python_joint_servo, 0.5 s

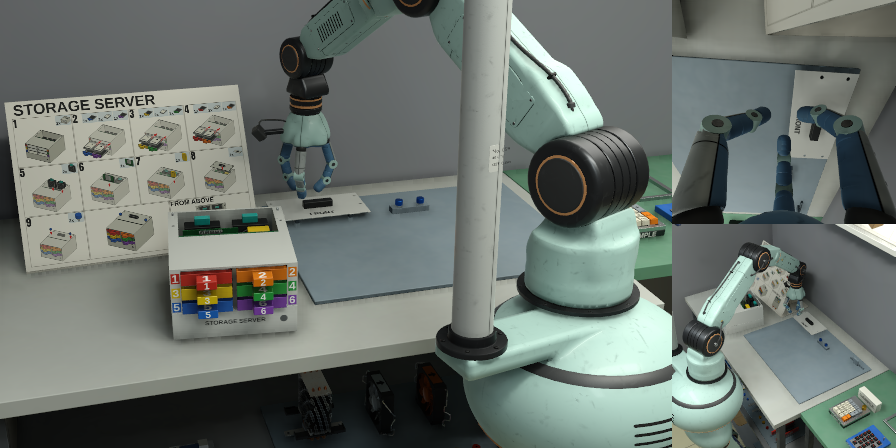R joints -13 46 76 0 53 49, 585 142 94, -1 1 -100, 81 -58 -1, 35, tips 0 -26 146, 22 13 147, -22 13 146. Torso joints 317. Base. Camera -859 803 763, 81 -41 -43, -44 -90 2
arm.servo_j([-0.232, 0.810, 1.334, -0.008, 0.929, 0.859])
arm.gripper.move(0.035)
arm.move_thumb(0.000, -0.026, 0.146)
arm.move_index(0.022, 0.013, 0.147)
arm.move_middle(-0.022, 0.013, 0.146)
torso.move(0.317)
base.move(0.000, 0.000, 0.000)

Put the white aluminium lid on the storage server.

arm.servo_j([-0.131, 0.999, 1.052, -0.009, 1.017, 0.316])
arm.move_thumb(0.000, -0.025, 0.147)
arm.move_index(0.023, 0.012, 0.146)
